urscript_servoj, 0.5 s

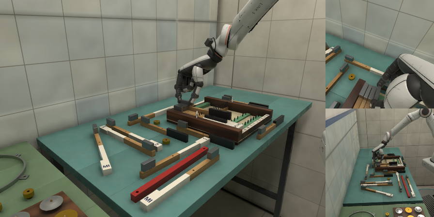R joints 37 27 105 48 36 -66, 632 -260 86, 7 34 -94, 94 -33 -5, 20, tips 21 37 177, 21 94 178, 9 63 93, -14 60 82, -30 58 75. Torso joints 486. Base. Camera 341 605 350, 39 -86 -31, -91 -41 -1
servoj([0.6519, 0.4729, 1.8262, 0.8413, 0.6285, -1.1535])
rq_move(218)
set_thumb([0.021, 0.037, 0.177])
set_index([0.021, 0.094, 0.178])
set_middle([0.009, 0.063, 0.093])
set_ring([-0.014, 0.060, 0.082])
set_little([-0.030, 0.058, 0.075])
set_torso([0.486])
set_base([0.000, 0.000, 0.0000])

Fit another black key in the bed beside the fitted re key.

servoj([0.6544, 0.4796, 1.8641, 0.9753, 0.5837, -1.2754])
rq_move(246)
set_thumb([0.021, 0.044, 0.175])
set_index([0.022, 0.088, 0.177])
set_middle([0.009, 0.062, 0.093])
set_ring([-0.014, 0.059, 0.082])
